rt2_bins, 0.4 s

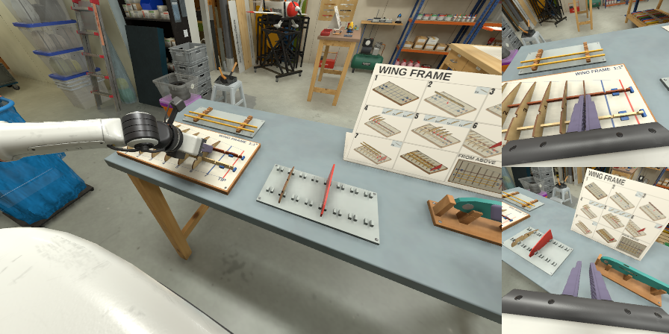R 480 -242 151, 66 33 -67, 45 -89 0, 20. L 516 404 21, 73 5 -68, 7 -100 0, 3. Base. Head 28 43. Camera 143 39 403, 64 35 -68, 47 -88 0

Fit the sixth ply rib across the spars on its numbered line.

0 128 128 128 128 128 128 216 128 128 128 128 128 128 219 128 128 128 128 128
